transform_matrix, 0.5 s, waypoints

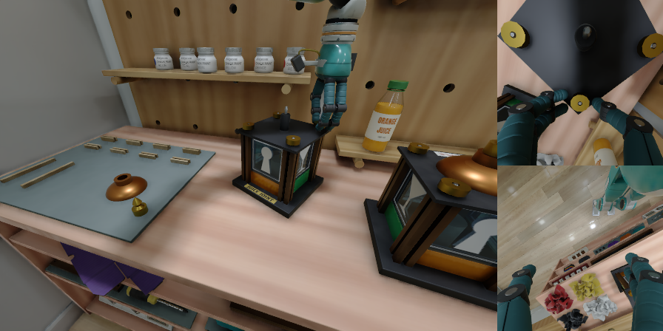R 270 -327 386, 0 0 -100, 0 100 0, 126, tips 0 -75 146, 12 74 147, -12 74 147. L 579 237 183, 1 0 -100, 67 75 1, 34, tips 0 26 146, 12 -25 146, -12 -25 147. Base. Head 45 32. Camera 172 63 318, 60 60 -53, 71 -71 0
right matrix: -1.000 -0.002 0.000 0.270 -0.002 1.000 0.001 -0.327 0.000 0.001 -1.000 0.386; gripper: 0.126; thumb: 0.000 -0.075 0.146; index: 0.012 0.074 0.147; middle: -0.012 0.074 0.147
left matrix: -0.747 0.665 0.008 0.579 0.665 0.747 0.002 0.237 -0.004 0.006 -1.000 0.183; gripper: 0.034; thumb: 0.000 0.026 0.146; index: 0.012 -0.025 0.146; middle: -0.012 -0.025 0.147
base: 0.000 0.000 0.000
head: 0.785 0.559

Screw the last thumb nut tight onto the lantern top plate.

left matrix: -0.948 -0.319 0.006 0.579 -0.319 0.948 0.000 0.237 -0.006 -0.002 -1.000 0.183; gripper: 0.026; thumb: 0.000 0.021 0.146; index: 0.012 -0.021 0.146; middle: -0.012 -0.021 0.147
head: 0.783 0.559
